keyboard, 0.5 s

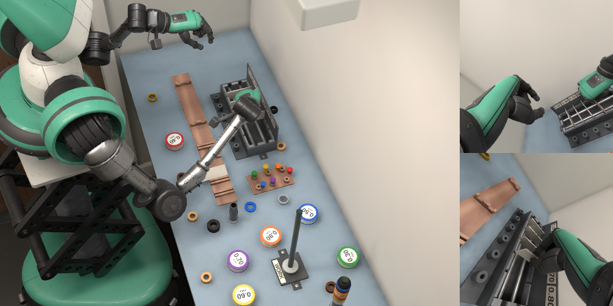R 61 1461 1230, 30 94 18, -25 -10 96, 0, tips 15 39 124, 17 52 126, 6 45 62, -10 42 56, -22 42 51. L -75 1253 1326, 43 89 12, -85 45 -27, 7, tips 15 -31 125, 15 -63 126, 6 -43 74, -10 -40 66, -21 -39 60. Base. Camera 1540, 0 80 60, 100 0 0

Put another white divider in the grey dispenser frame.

R> d2 f4 w1 i1 e1 j1 L> x1
